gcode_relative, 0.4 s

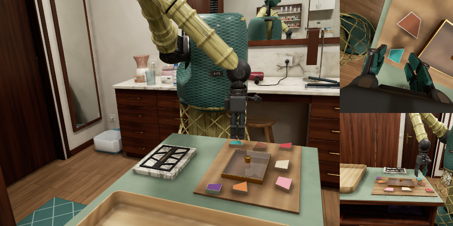R 552 68 68, 0 -1 -100, 98 -22 0, 57. Base. Camera 1571 -104 464, -95 -8 -29, -6 100 -7

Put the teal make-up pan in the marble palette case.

G91 G1 X-5.3 Y-7.0 Z3.0 A0.2 B0.0 C0.0 S57.4
